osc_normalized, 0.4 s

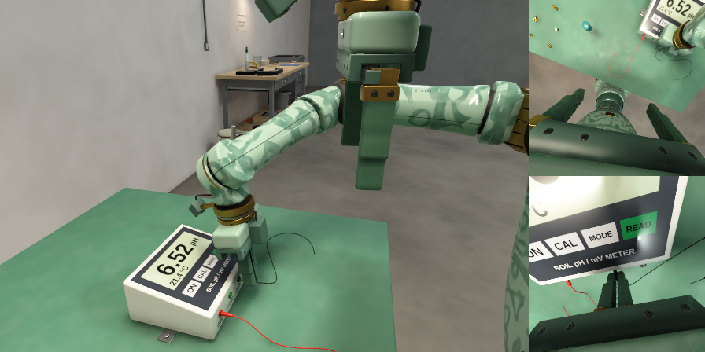R 551 -136 47, -17 4 -98, -17 -98 -1, 5. L 411 20 341, 0 0 -100, 0 -100 0, 110. Camera 466 340 448, 11 -91 -39, -99 -12 -1

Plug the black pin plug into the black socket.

[0.021, -0.005, -0.008, 0.000, 0.000, 0.000, 1.00, 0.000, 0.001, 0.000, 0.000, 0.000, 0.000, -1.00]
